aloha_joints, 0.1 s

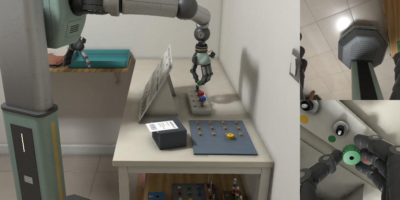R joints 80 64 -96 73 -74 0 -150, 521 -522 121, 0 0 -100, -34 -94 0, 24, tips 0 -20 145, 23 14 145, 0 22 147, -23 14 146. L joints 95 36 -116 113 -67 -5 -105, 454 170 137, 0 0 -100, 0 -100 0, 126, tips 0 76 145, 23 -74 147, 0 -74 147, -23 -74 147. Torso joints 832. Base. Camera -1171 -1075 721, 83 41 -37, 44 -90 -1
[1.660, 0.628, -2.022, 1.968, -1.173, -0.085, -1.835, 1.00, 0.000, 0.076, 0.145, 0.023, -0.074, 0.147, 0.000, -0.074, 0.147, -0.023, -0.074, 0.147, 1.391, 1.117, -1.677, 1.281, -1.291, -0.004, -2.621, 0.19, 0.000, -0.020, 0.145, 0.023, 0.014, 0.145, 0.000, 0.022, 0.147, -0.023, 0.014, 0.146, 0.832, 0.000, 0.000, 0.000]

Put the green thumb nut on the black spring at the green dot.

[1.658, 0.628, -2.023, 1.967, -1.172, -0.087, -1.835, 1.00, 0.000, 0.076, 0.145, 0.023, -0.074, 0.147, 0.000, -0.074, 0.147, -0.023, -0.074, 0.147, 1.418, 1.022, -1.761, 1.175, -1.241, 0.046, -2.637, 0.07, 0.000, -0.015, 0.144, 0.023, 0.014, 0.145, 0.000, 0.013, 0.144, -0.023, 0.015, 0.145, 0.833, 0.000, 0.000, 0.000]
